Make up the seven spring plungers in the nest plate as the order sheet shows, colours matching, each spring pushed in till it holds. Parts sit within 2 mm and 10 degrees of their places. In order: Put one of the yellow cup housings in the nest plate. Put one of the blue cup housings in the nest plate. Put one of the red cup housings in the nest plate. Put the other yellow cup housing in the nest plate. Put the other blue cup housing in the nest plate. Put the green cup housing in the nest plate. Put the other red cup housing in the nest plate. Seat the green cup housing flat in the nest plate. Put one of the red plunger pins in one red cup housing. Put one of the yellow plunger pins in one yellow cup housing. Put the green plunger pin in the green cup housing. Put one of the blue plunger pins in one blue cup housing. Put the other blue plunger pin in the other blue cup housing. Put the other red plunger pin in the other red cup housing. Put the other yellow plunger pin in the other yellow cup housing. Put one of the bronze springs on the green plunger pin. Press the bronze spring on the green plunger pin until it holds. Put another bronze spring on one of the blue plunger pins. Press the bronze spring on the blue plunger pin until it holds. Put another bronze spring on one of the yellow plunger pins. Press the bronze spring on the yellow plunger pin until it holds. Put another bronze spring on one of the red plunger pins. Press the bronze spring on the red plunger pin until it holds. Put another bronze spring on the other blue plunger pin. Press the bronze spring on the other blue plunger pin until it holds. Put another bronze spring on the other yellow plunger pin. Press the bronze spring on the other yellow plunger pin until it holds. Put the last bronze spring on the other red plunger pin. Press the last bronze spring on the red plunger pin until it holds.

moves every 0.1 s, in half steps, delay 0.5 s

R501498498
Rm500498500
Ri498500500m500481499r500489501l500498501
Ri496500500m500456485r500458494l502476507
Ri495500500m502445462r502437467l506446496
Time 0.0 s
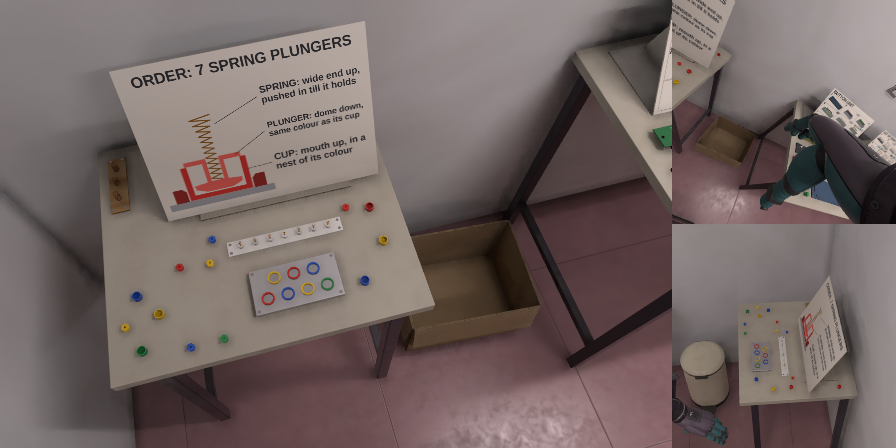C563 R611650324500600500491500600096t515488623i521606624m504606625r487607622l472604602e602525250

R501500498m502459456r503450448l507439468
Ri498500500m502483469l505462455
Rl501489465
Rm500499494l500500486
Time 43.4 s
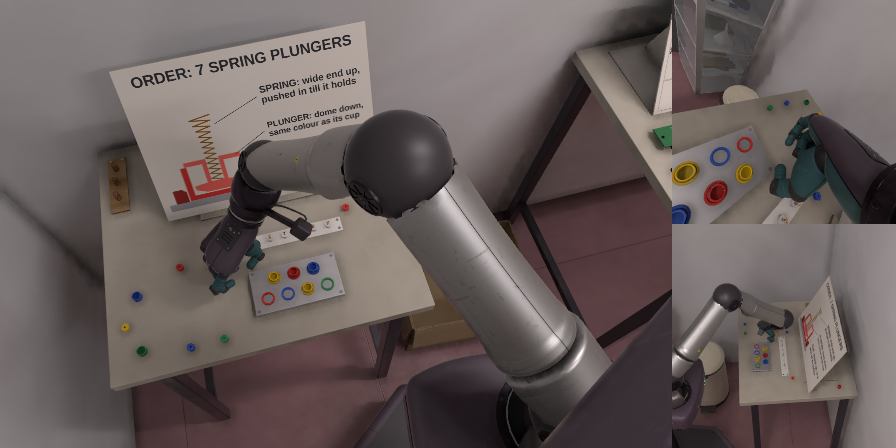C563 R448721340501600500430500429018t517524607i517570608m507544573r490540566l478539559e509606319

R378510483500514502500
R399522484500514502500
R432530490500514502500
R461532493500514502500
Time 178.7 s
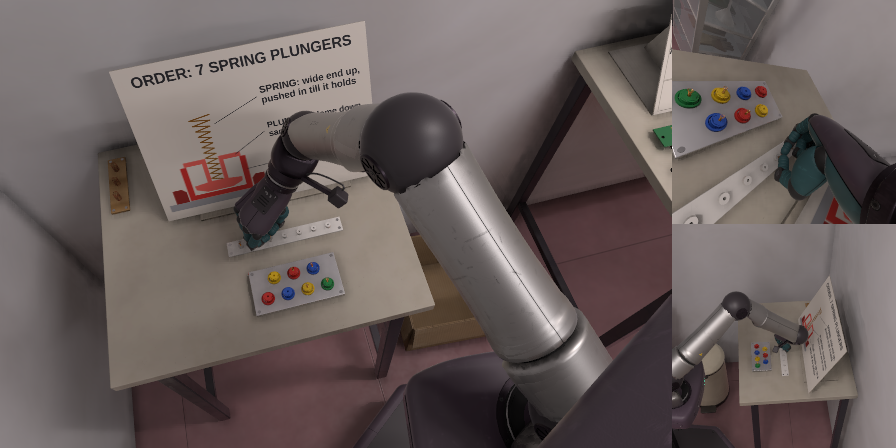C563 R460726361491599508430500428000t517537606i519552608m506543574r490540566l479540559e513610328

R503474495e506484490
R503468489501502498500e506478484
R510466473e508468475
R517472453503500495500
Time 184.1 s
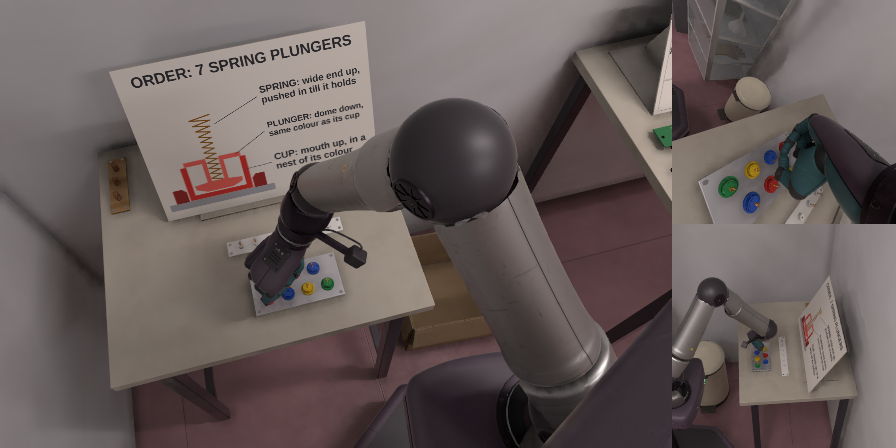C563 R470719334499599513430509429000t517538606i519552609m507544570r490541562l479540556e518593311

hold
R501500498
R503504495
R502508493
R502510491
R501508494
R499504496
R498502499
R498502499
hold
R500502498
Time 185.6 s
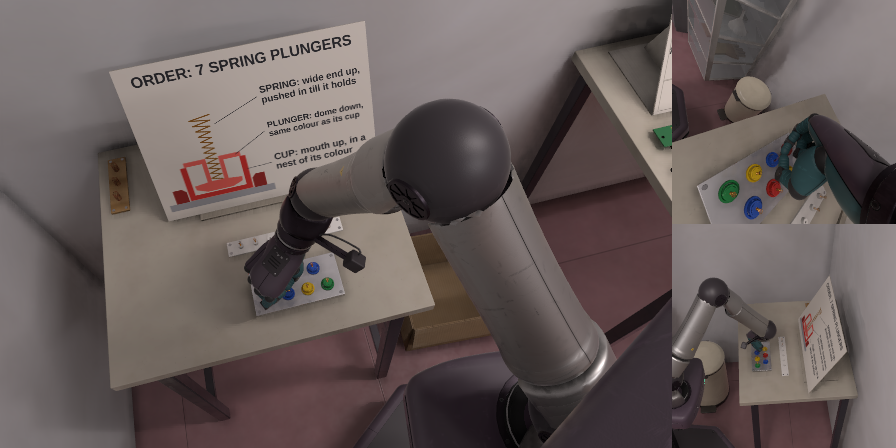C563 R469721333499599513430509429000t517538606i519552609m507544570r490541562l479540556e517594311

hold
hold
hold
hold
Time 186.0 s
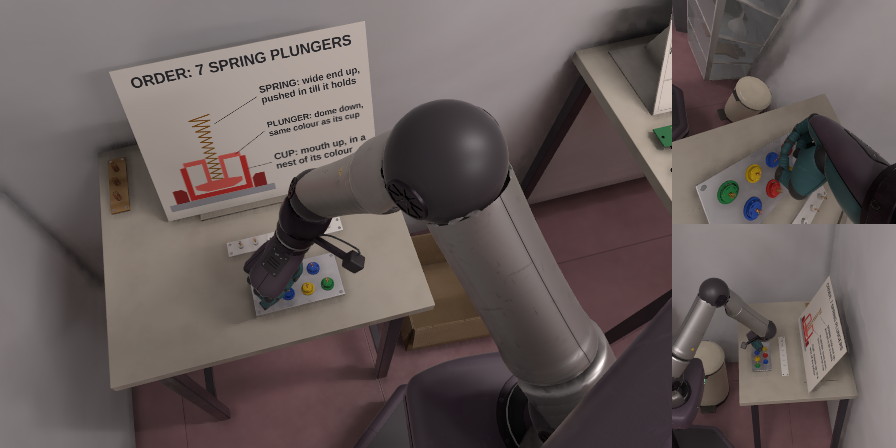C563 R469722333499599513430509429000t517538606i519552609m507544570r490541562l479540556e517594311

hold
hold
R502496500
R502492500498500500500
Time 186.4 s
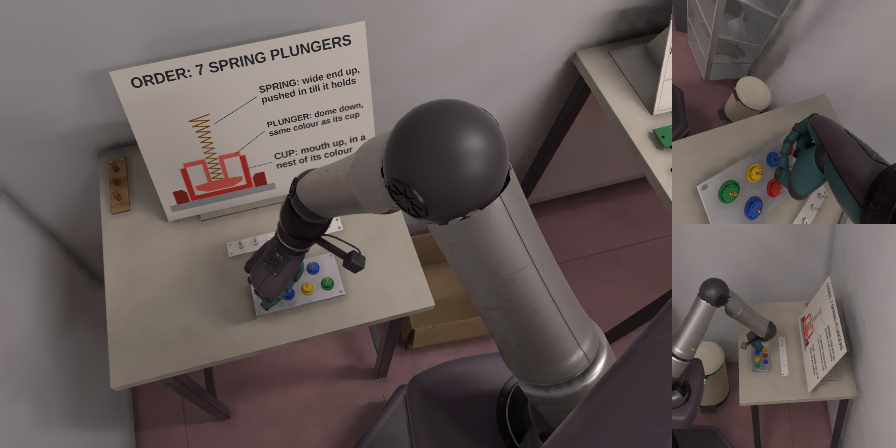C563 R469722333499599513430509429000t518538606i520552608m506543570r490541562l479540556e517594312

R502488501491500504500
R503486505481500507500
R504486507469500510500
R504490509464500511500
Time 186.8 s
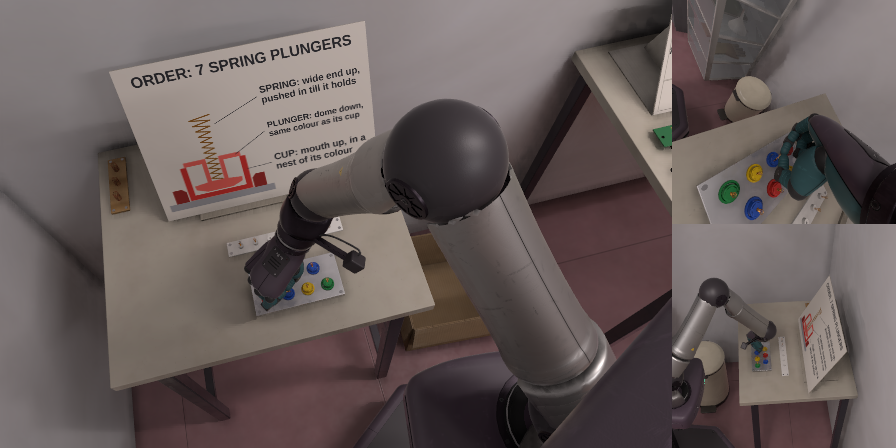C563 R469722333499599513430509429000t518538606i520552608m506543570r490541562l479540556e517594311

R504492509460500512500
R506494507460500512500
R505496503469500510500
hold
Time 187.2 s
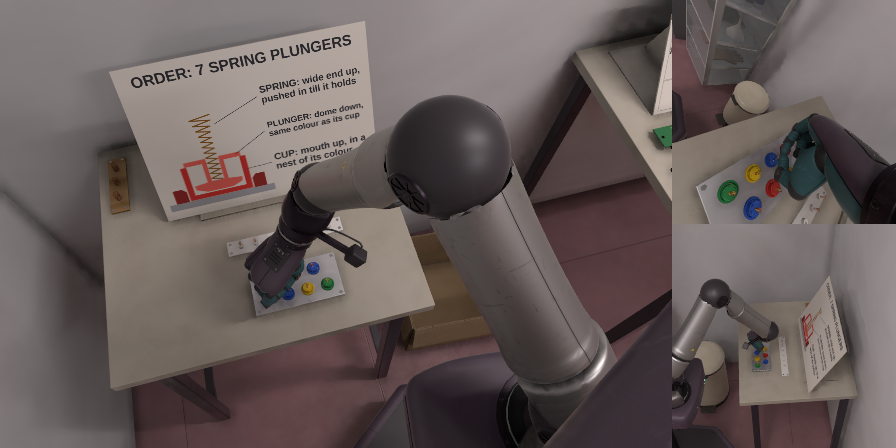C563 R469720333497600507430503429000t518538606i520552608m506543570r490541562l479540556e518594313

hold
hold
hold
hold
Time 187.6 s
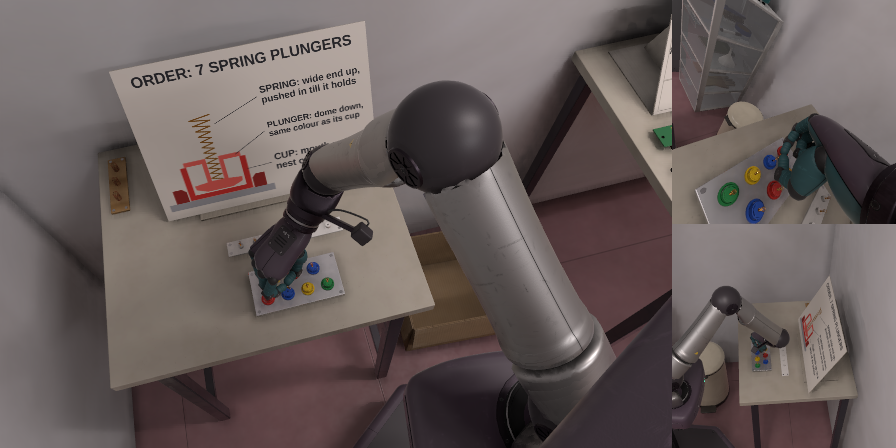C563 R469719334491599486430484430000t518538606i520552608m506543570r490541562l479540556e519600321

hold
hold
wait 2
R502498500
hold
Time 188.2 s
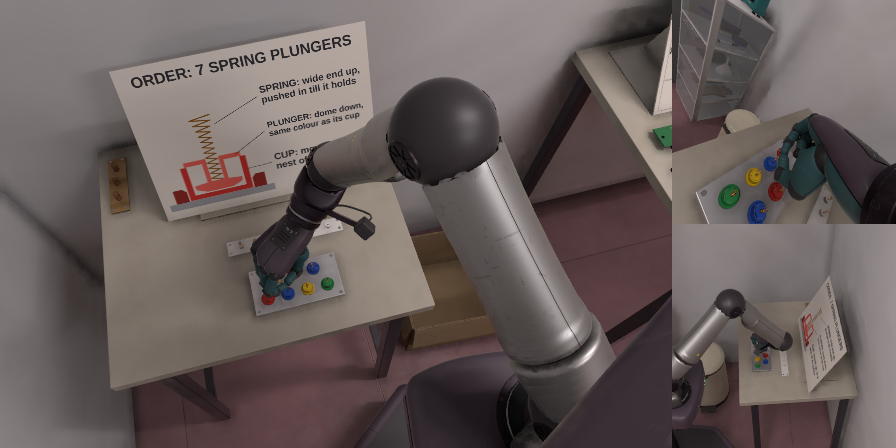C563 R470719334489598481431479431000t518538606i520552608m506543570r490541562l479540556e519602325

hold
R500502498
R500504498
R498508499
R498508499
R498508499
R498506499
hold
R499502496
R499502496
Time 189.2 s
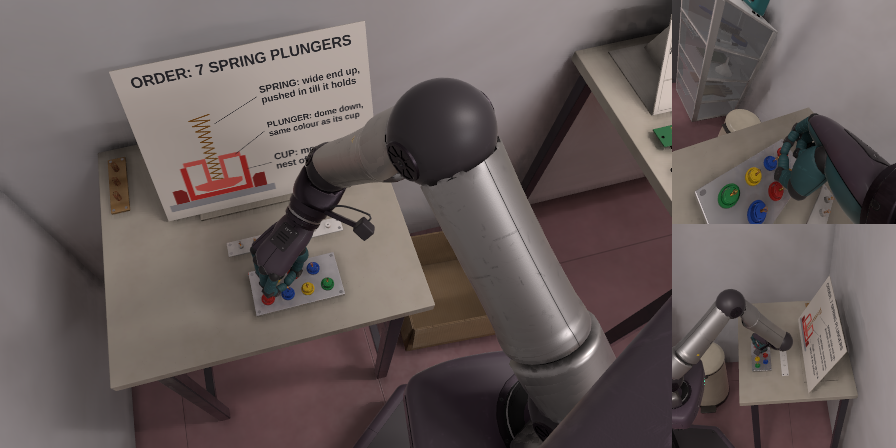C563 R469720334489598481431479431000t518538606i520552608m506543570r490541562l479540556e519603325

hold
R500500500
R502500501
hold
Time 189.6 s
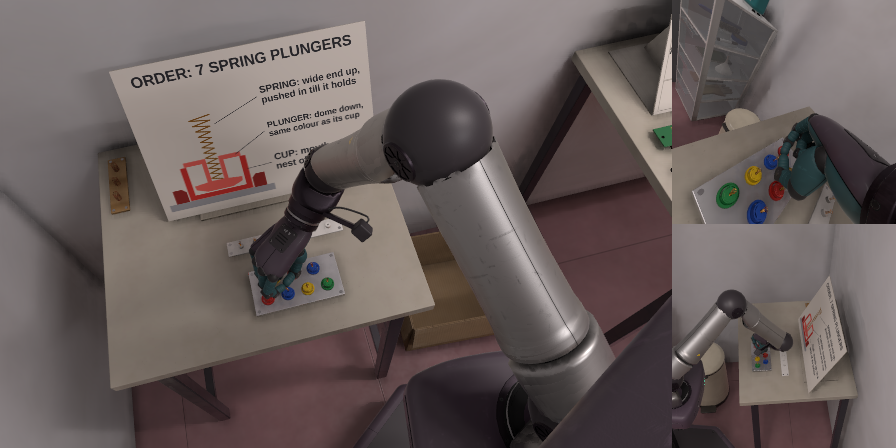C563 R469721334489598481431479431000t518538606i520552608m506543570r490541562l479540556e518604326

hold
hold
hold
hold
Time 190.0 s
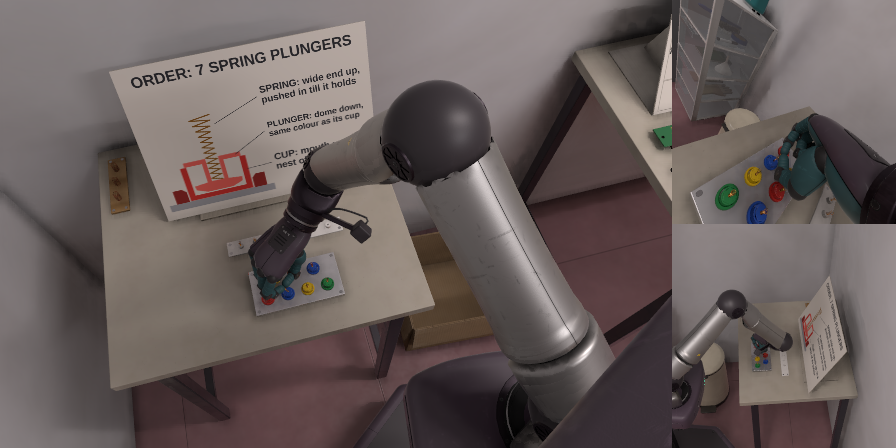C563 R468722334489598481431479431000t518538606i520552608m506543570r490541562l479540556e518604326

hold
hold
R503500497499500506500
R503500497499500511500
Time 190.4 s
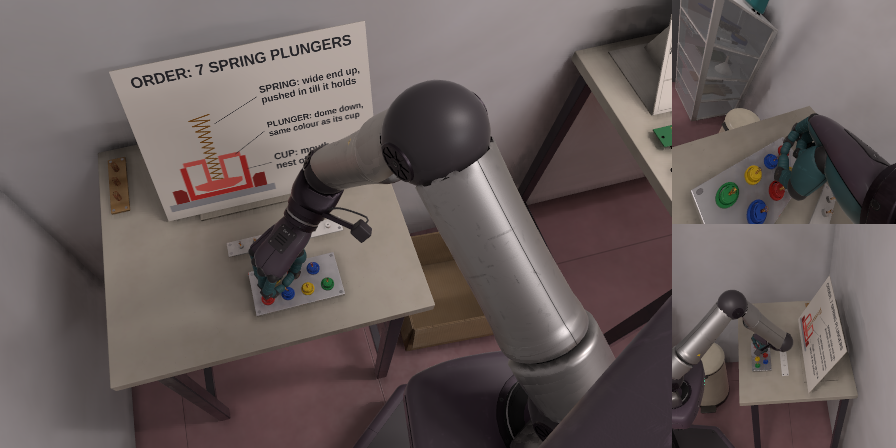C563 R468722334489598481431479431000t518538606i520552608m506543570r490541562l479540556e518604326

R505502497499500515500
R506502499499500515500e520506522
R504502499499500511500
hold
hold
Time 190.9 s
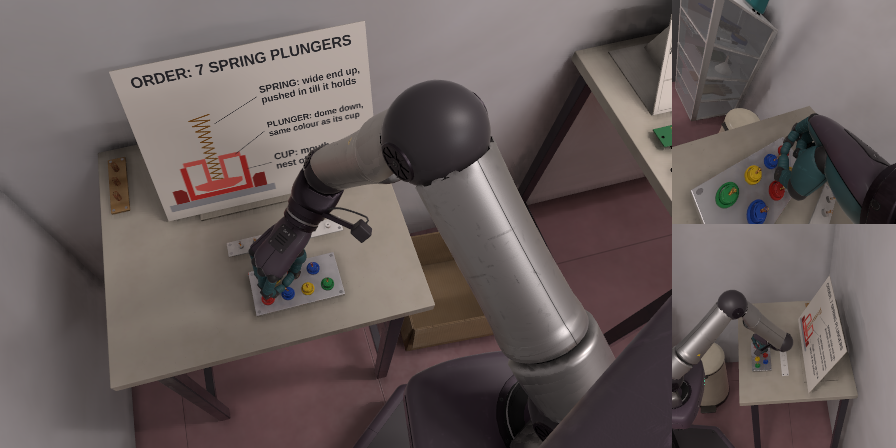C563 R468722334489597481431478431000t518538606i520552608m506543570r490541562l479540556e518604326

hold
hold
hold
R504496499t500501500i500499499
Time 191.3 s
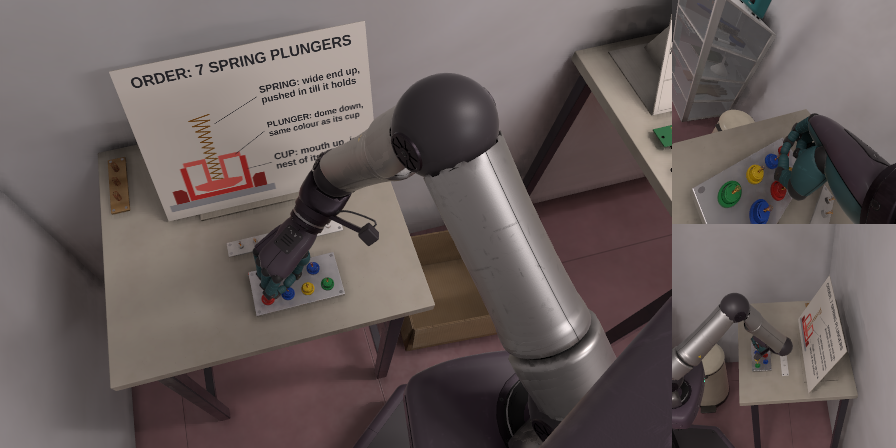C563 R469722334482596480433473431000t518538606i520552608m506543570r490541562l479540556e521605329

R508494500502500500500t500501500i500499500
R513492503509500496500t500498500i500502500
R518494506516500490500t500495500i500504500
R516496504523502484500t500494501i499509500m500500501r500500501l500500501
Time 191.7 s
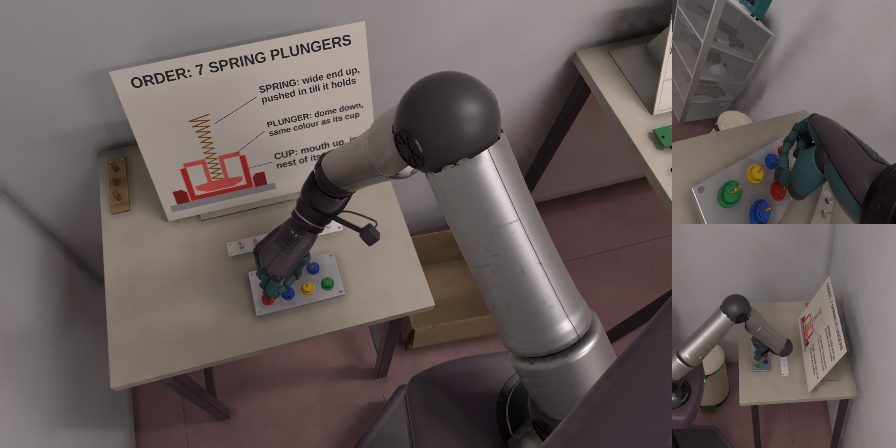C563 R468722334481596479433472431000t518538606i520552608m506543570r490541562l479540556e521605330

R513498503527502483500t500497500i499507500m500500502r500500502l500500502
R508498500521500486500i499504500m500500503
Rr500500502l500500502
R504502499m500500502
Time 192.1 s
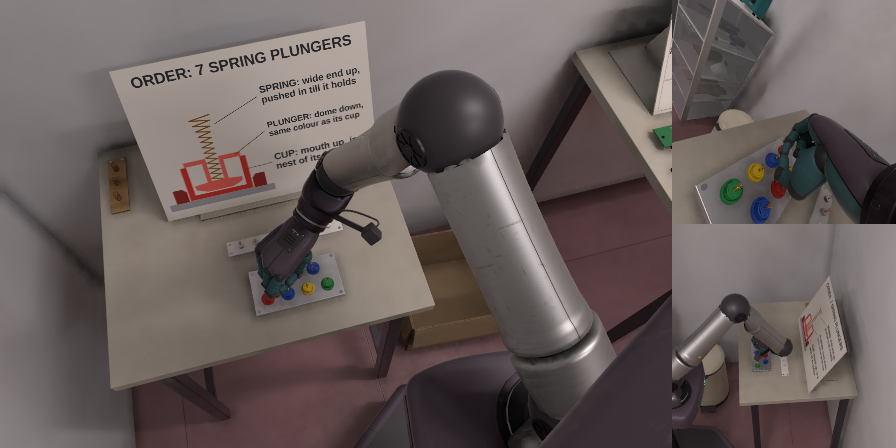C563 R470722334482597482433474431000t518537606i520553608m506543570r490541562l479540556e522605329

R502506500r500499501
R501508498r500499501
R501510498
R501510498
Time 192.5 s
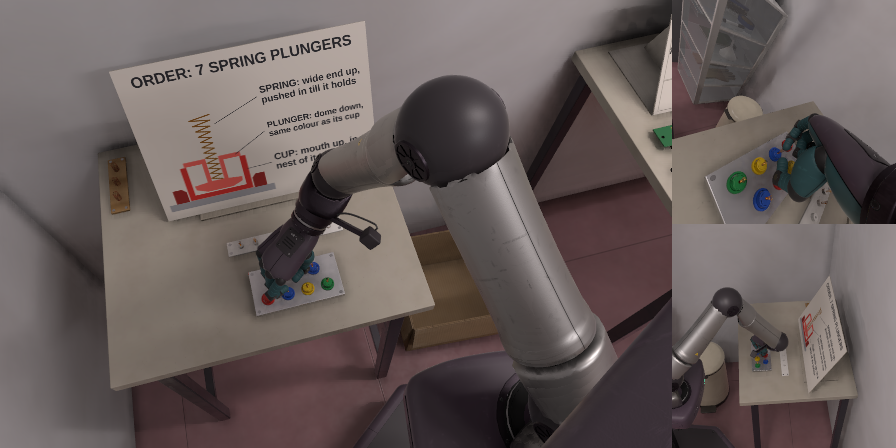C563 R472722336490599494431489429004t518533606i519560608m506543573r490541564l479540558e521600323

R501510498
R501508498
R502506500i499501500
hold
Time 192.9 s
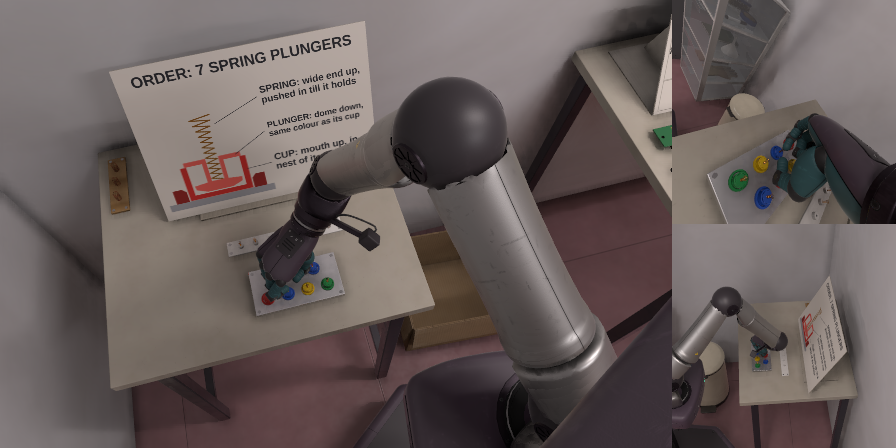C563 R472723336491599495431490429004t518533606i518560608m506543574r490540566l479540559e520599322

R502502500i499501501
hold
hold
R501498498
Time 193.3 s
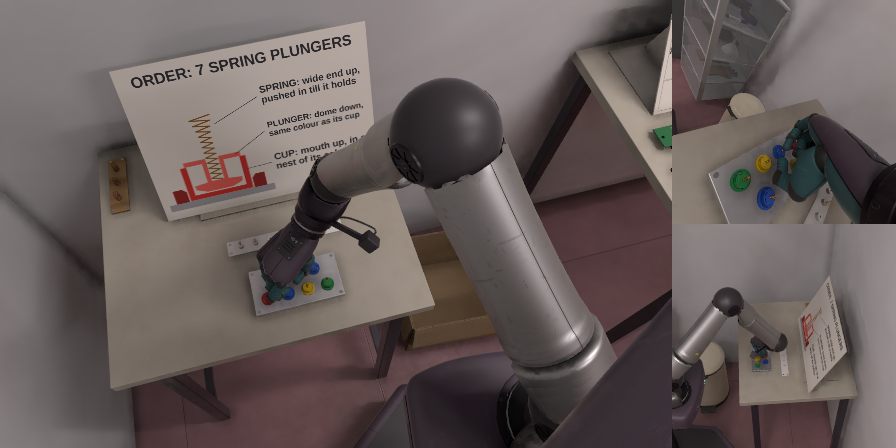C563 R472724336491599495431490429003t518533606i519560607m506543574r490540566l479540559e519601323

R502492500i499501502
R502484500
R500478500
R495480505502500500500
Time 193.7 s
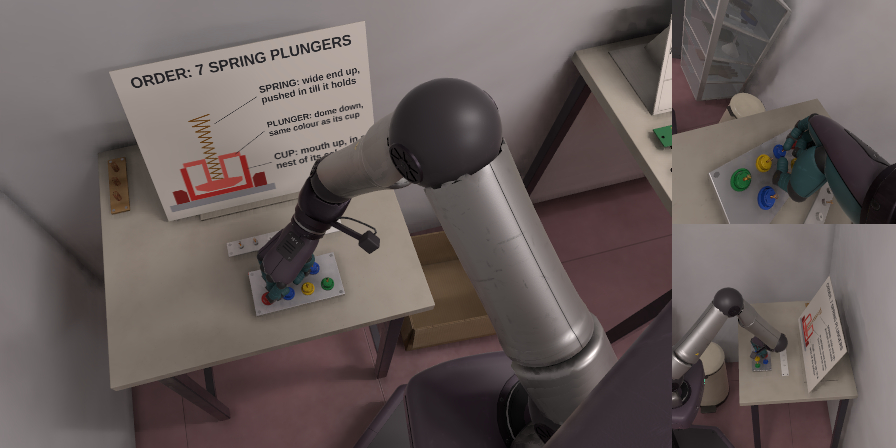C563 R472725336491599495431490429004t518533606i518560607m507543574r490540566l479540559e519601323

R487486515504500501500
R472492538508502500500i500499499
R457494558512502499500
R441498578514502499500
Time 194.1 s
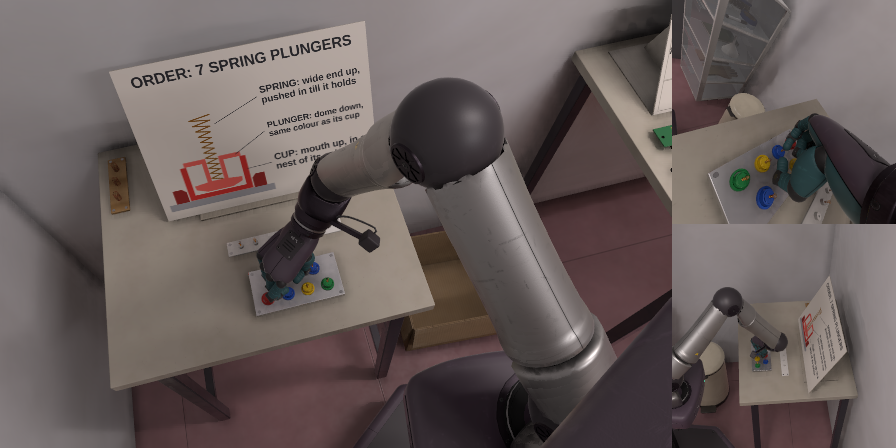C563 R472723336491599495431490429004t518533606i518561609m507543574r490540566l479540559e520600323

R430498591514500499500
R429504589515500501500
R439510579513500501500
R460520555
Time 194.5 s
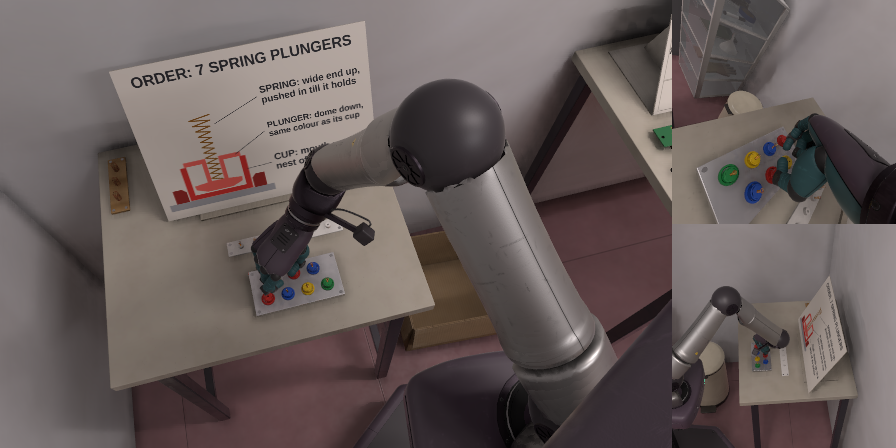C563 R469721339491600498430492429004t518533606i518561608m507543574r490540566l479540559e519599322

R477524532
R491520513
R497510505
hold
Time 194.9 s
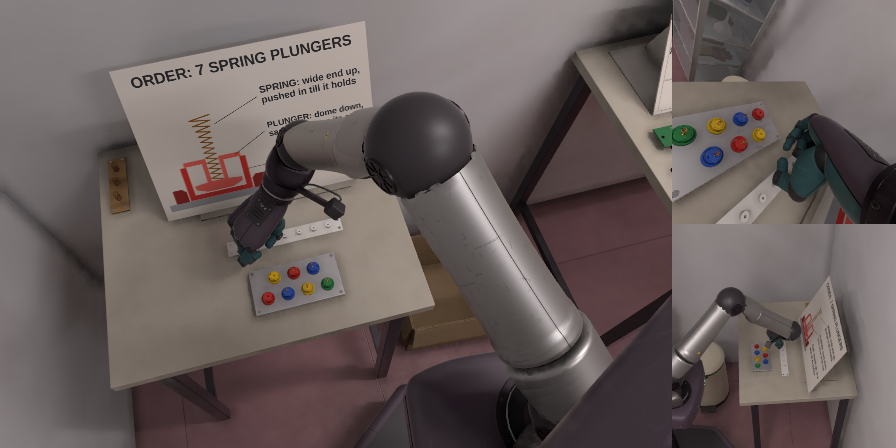C563 R458722354492600505430498428004t518533606i518561608m507543574r490540566l479540559e514605324

hold
hold
hold
hold
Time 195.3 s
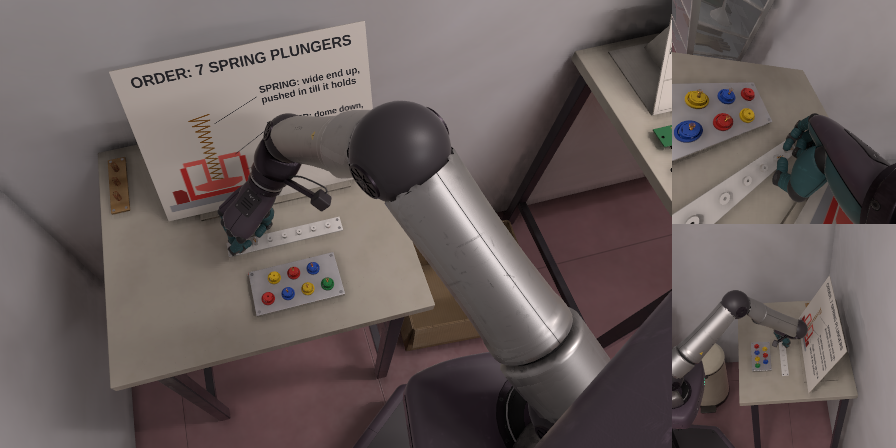C563 R454725360492599508430500428004t518533606i518561608m507543574r490540566l479540559e511612326

hold
Rt500504501i501495500
hold
Rt500504500i501495500
Ri501495500
Ri500495500
Rt500502500
Rt500498500i500499499
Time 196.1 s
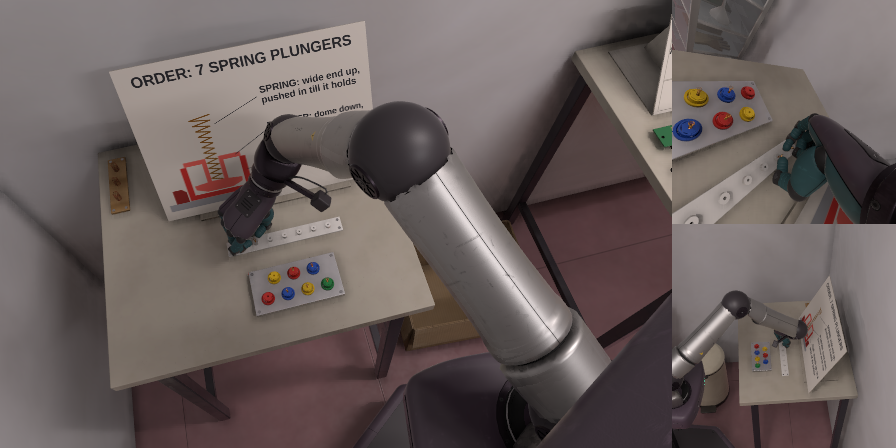C563 R454726360491599508430500428001t518535606i518558608m507543574r490540566l479540559e510612327

Rt500500499i501498499m500500499r500500499l500500499
Rm500500498r500501498
Rt500502499i500498499m500500497l500500498
Rr500501498
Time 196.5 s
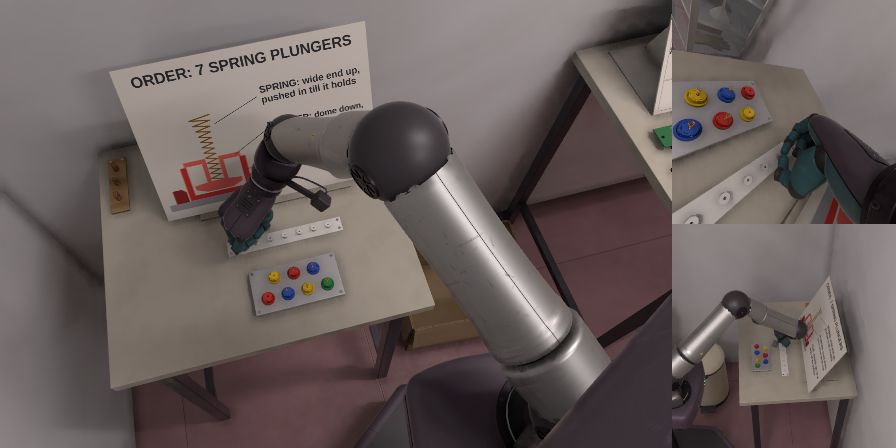C563 R454726360491599508430500428000t518537606i519553608m507543574r490540566l479540559e510612327

Rm500500498
hold
Rl501500499
hold
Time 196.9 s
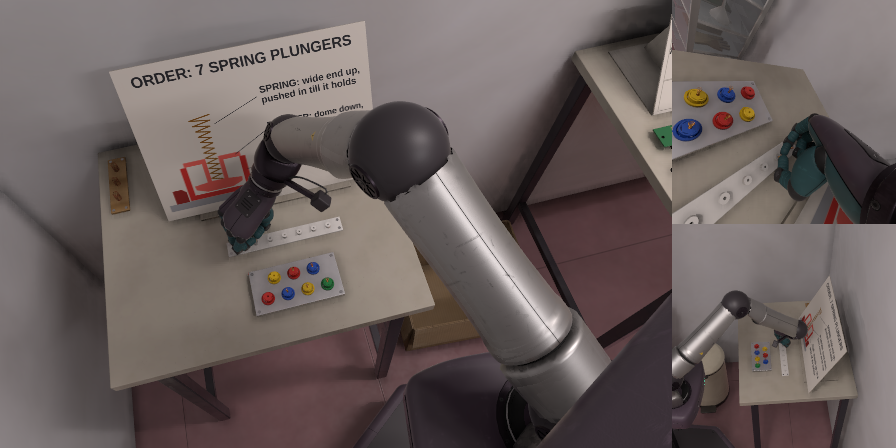C563 R454726360491599508430500428000t518536606i520551608m507543573r490540565l478540558e510612327

hold
hold
R501494498
R501490498
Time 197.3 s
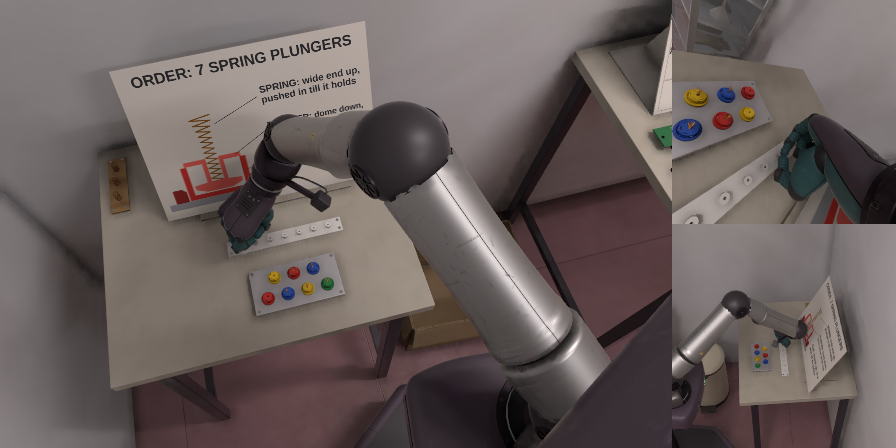C563 R454726360491599508430500428000t518537606i519551608m507543570r490541563l479540557e510612327

R501484498
R503478497502500500500
R505470495
R510468483501500498500
R518468465503500497500
R527476444503500495500
R536484427504500493500e519450460
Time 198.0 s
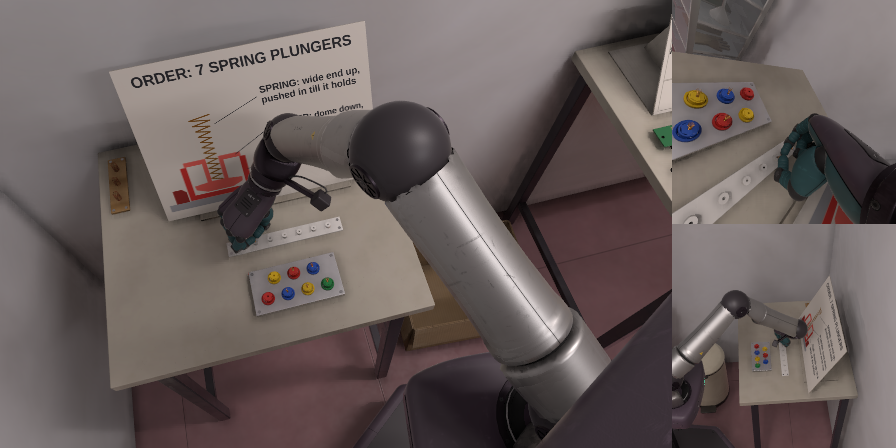C563 R454725360491599508430500428000t518537606i519551608m507543570r490541563l479540556e511611326

R539492423504500493500e519454460
R536498427504500493500
R531502443505502495500
R521504460505502495500
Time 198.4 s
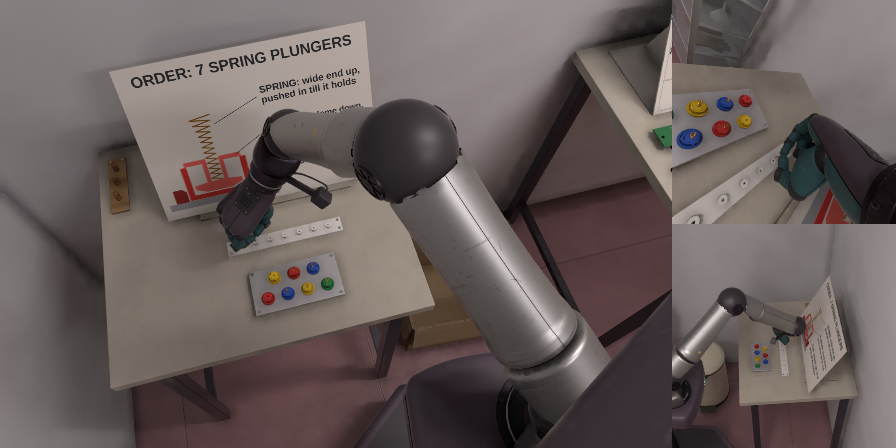C563 R455720358492599509430501429000t518537606i519551608m507543570r490541563l479540556e512607323

R514504474503500495500
R507502486501500496500
hold
hold
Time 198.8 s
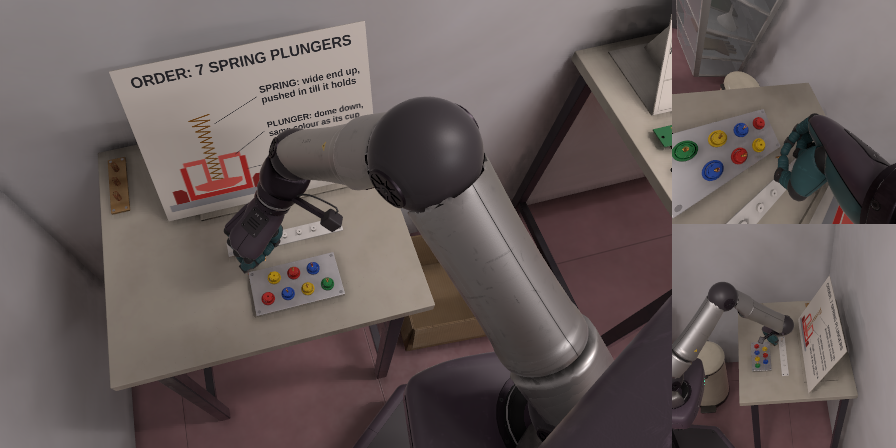C563 R460718347496599512430505429000t518537606i519551608m507543570r490541563l479540556e515599317

hold
hold
hold
hold
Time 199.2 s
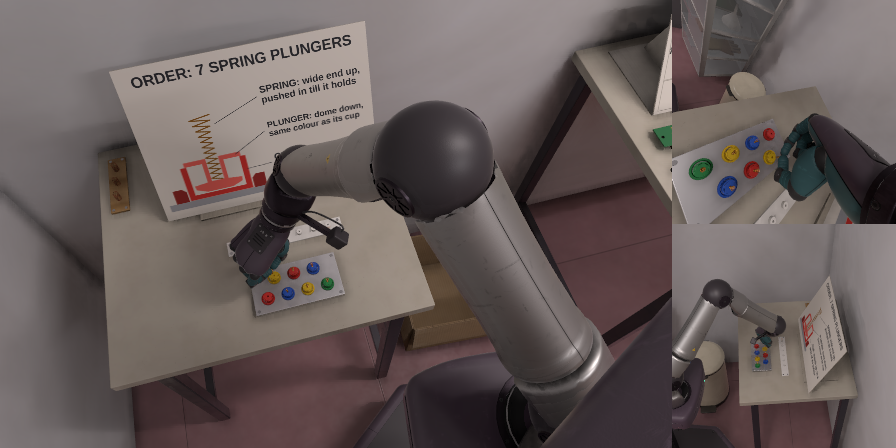C563 R463719341499599514430509429000t518537606i519551608m507543570r490541563l479540556e515597313

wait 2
R504500499
R504504499
R506506499
R506508499
R503506497
R501506498
R500504498
hold
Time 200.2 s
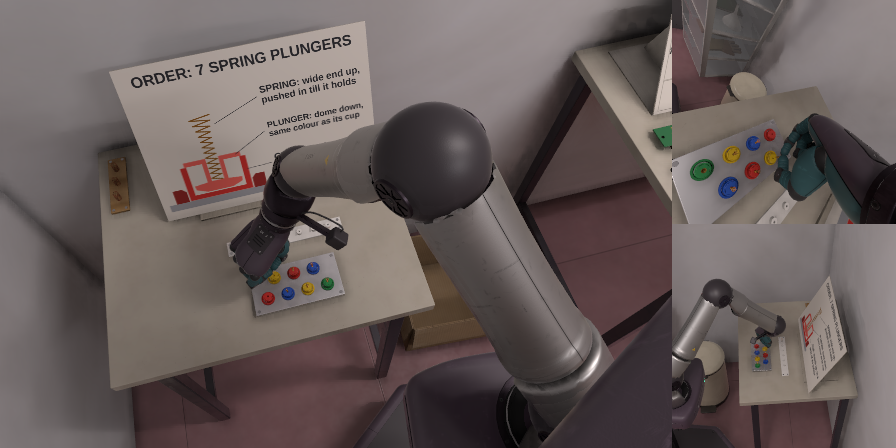C563 R463720341499599513430509429000t518537606i519551608m507543570r490541563l479540556e515597313

R500502500
hold
hold
R502500500
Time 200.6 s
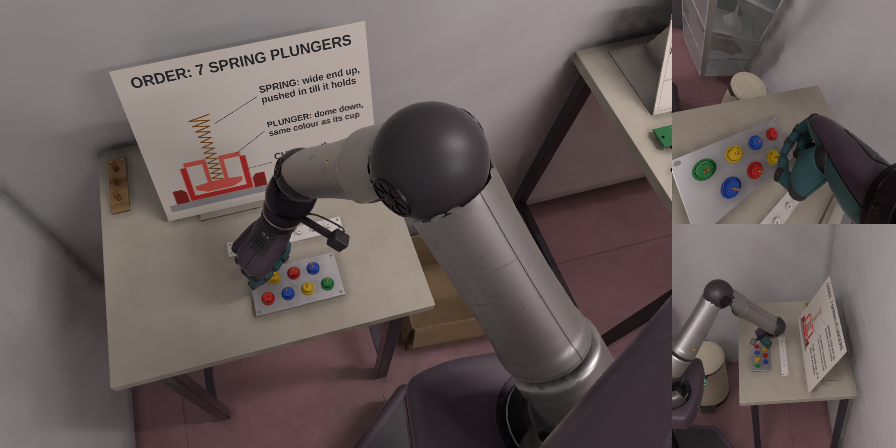C563 R464721341499599513430509429000t518537606i519551608m507543570r490541563l479540556e515598314

hold
hold
hold
hold
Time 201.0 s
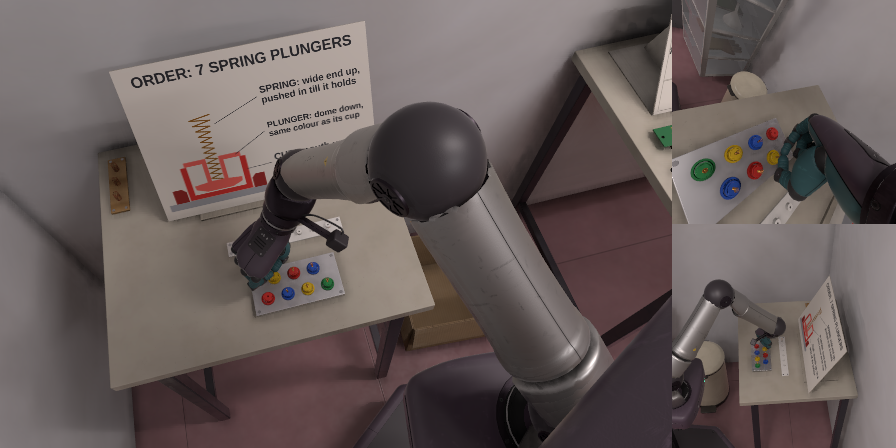C563 R463722341499599513430509429000t518537606i519551608m507543570r490541563l479540556e514598314

hold
R501500498
R501502498
hold
R501504498
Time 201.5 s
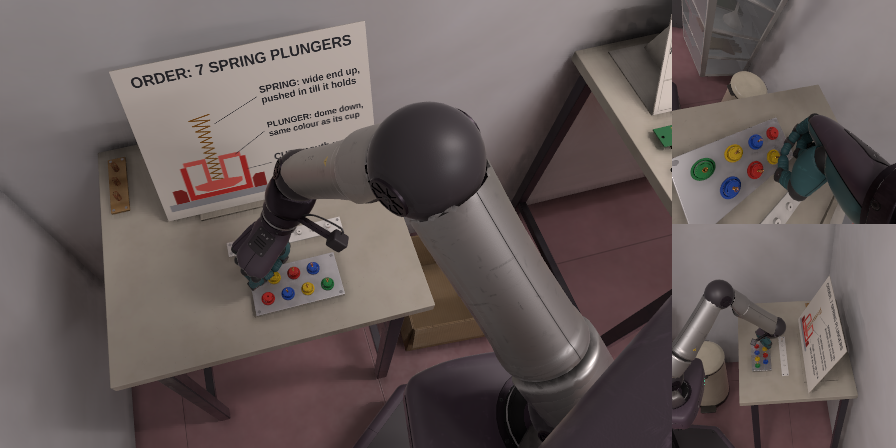C563 R463722342499599513430509429000t518537606i519551608m507543570r490541563l479540556e514598314

hold
hold
hold
hold
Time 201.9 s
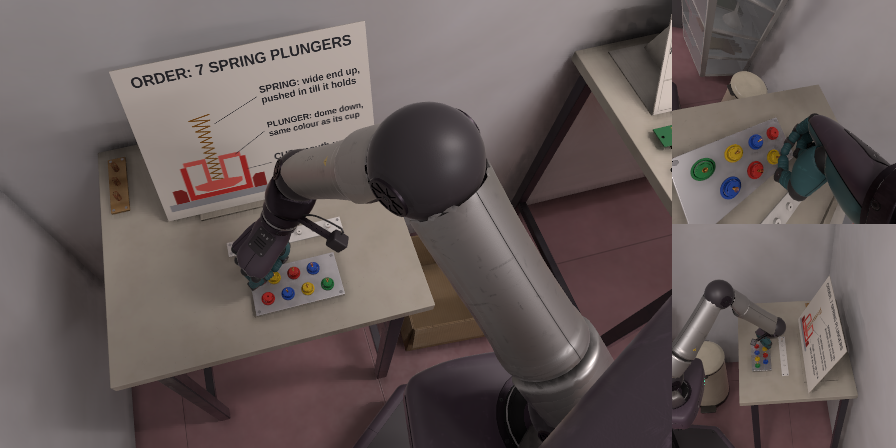C563 R463722341499599513430509429000t518537606i519551608m507543570r490541563l479540556e514598315

R504494499t500501500i500499500
R504492501t501500500i500499500
R510492506493500504500t500498500i500502500
R515494511483500508500t500495500i499505500
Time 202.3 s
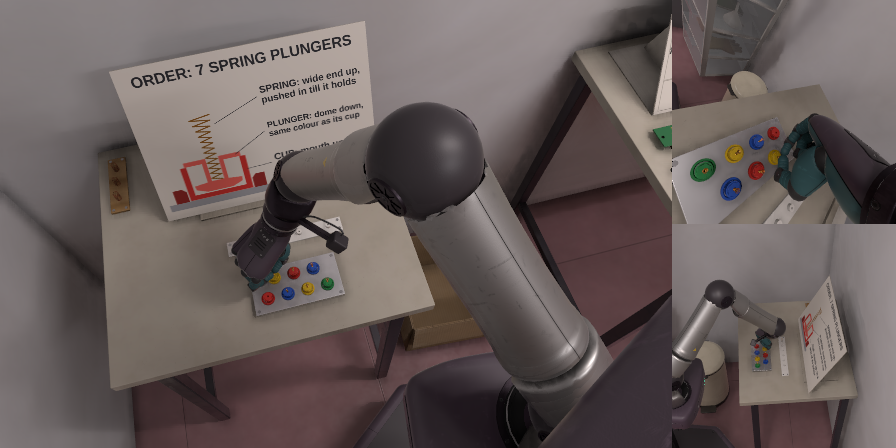C563 R463723341499599513430509429000t518537606i519551608m507543570r490541563l479540556e514599315

R515496513472498513500t500494501i499509500m500500501r500500501l500500501
R514496513468498514500t500499500m500500502r500500502l500500502
R510498508476498512500
R507500502485500508500m500500502l500500502
R504504499i500501500m500500502r500499501
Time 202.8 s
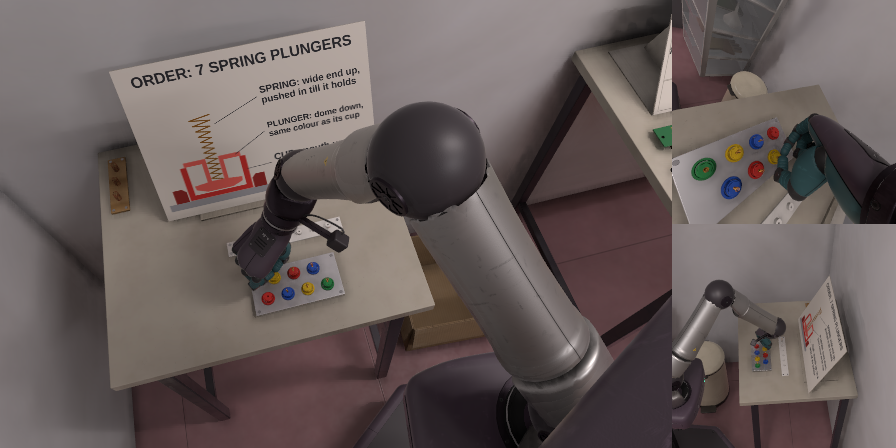C563 R464722342499599513430508429000t518536607i519551608m507543570r490541563l479540556e514598315

R501506498
R502508500
R502510500
R502510500
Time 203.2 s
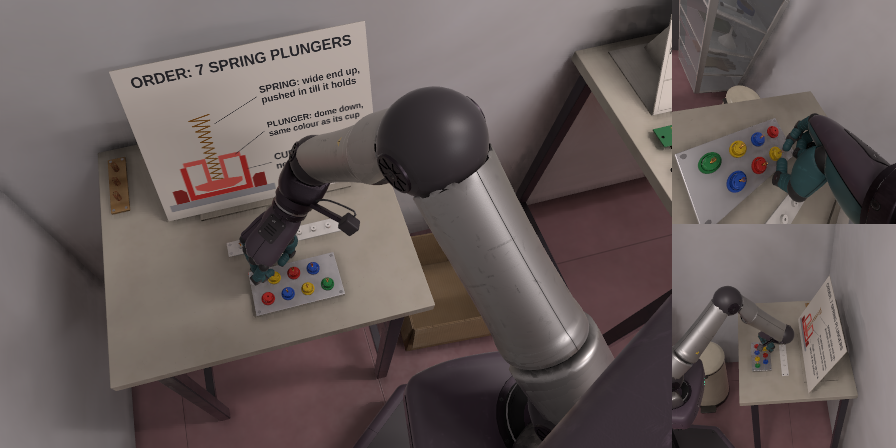C563 R465722343492600498430493429003t518533607i518560608m507543572r490541565l479539558e517602323

R501510498
R501508498
R501506498
hold
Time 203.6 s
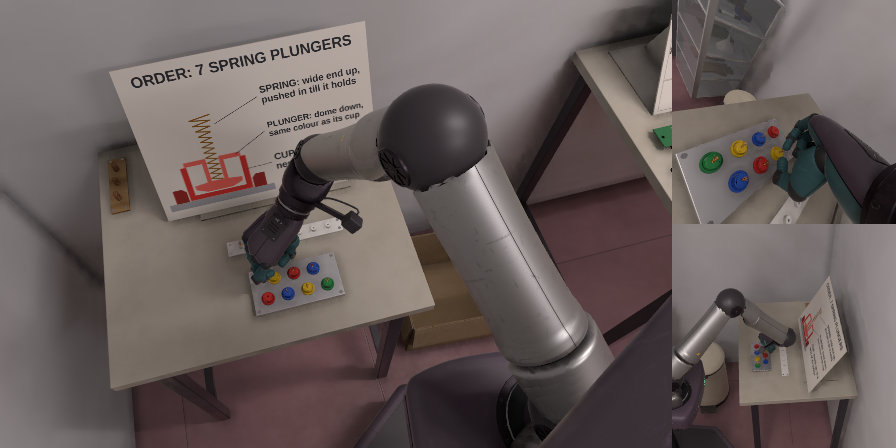C563 R465723343491599495431490429003t518533606i518561608m507543574r491540566l479539559e517604324

Ri499500501
hold
Ri499501502
hold
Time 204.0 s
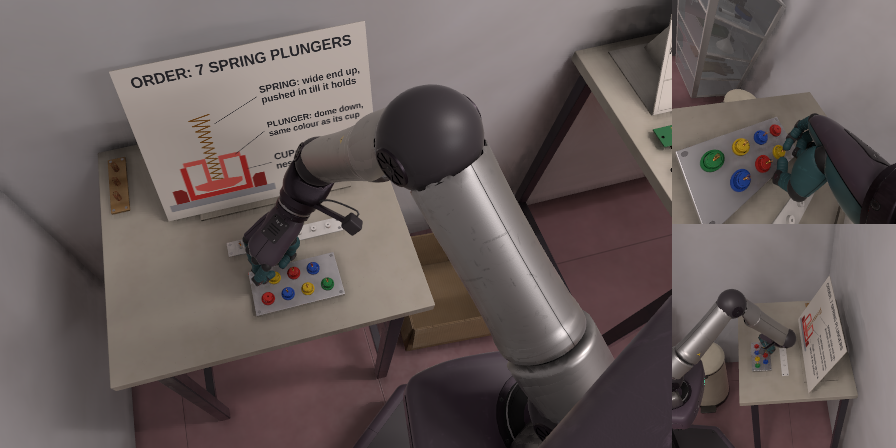C563 R465724343491599495430490429003t518533606i518560607m507543574r491540566l479539559e517605325

Ri499502502
hold
R502500500
R502496500
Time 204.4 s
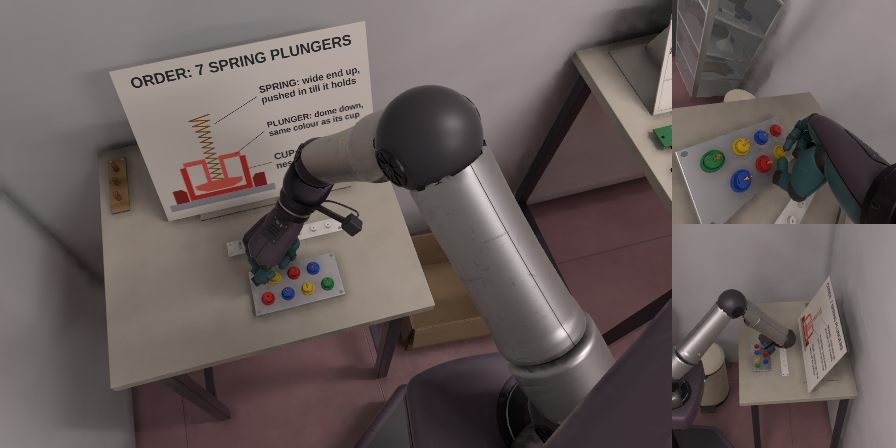C563 R465724343491599495431490429003t518533606i518560607m507543574r491540566l479539559e517605325

R502488500i499502503
R502480500
R497480503502500500500
R488484509506500499500i500501500
